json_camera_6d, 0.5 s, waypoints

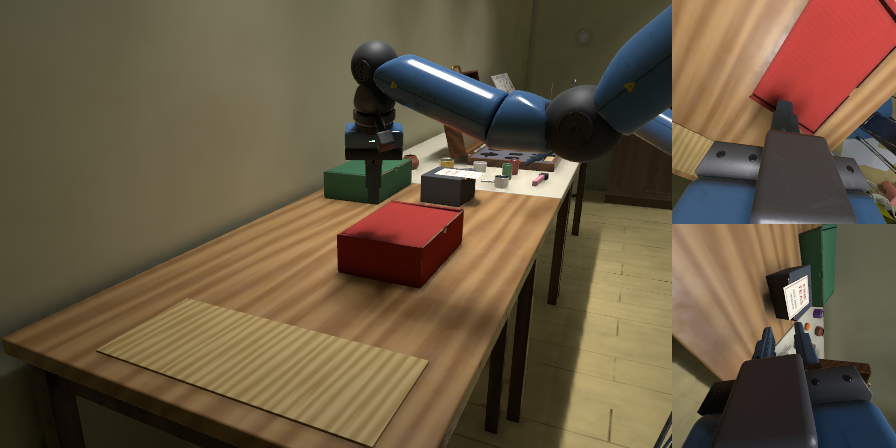R 461 -170 1305, -68 42 60, -49 -87 4, 30. L 66 -54 952, 2 87 50, 100 1 -6, 0. Base. Camera 396, -2 -95 -31
{"right": {"position": [0.461, -0.170, 1.305], "rotation": [-0.543, 0.268, -0.796, -0.493, -0.869, 0.044], "gripper": 0.030}, "left": {"position": [0.066, -0.054, 0.952], "rotation": [0.059, -0.500, 0.864, 0.998, 0.009, -0.063], "gripper": 0.000}, "base": [0.000, 0.000, 0.000]}

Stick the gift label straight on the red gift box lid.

{"right": {"position": [0.397, -0.129, 1.363], "rotation": [-0.544, 0.273, -0.793, -0.240, -0.957, -0.165], "gripper": 0.030}, "left": {"position": [0.067, -0.054, 0.952], "rotation": [0.059, -0.500, 0.864, 0.998, 0.009, -0.063], "gripper": 0.000}, "base": [0.000, 0.000, 0.000]}
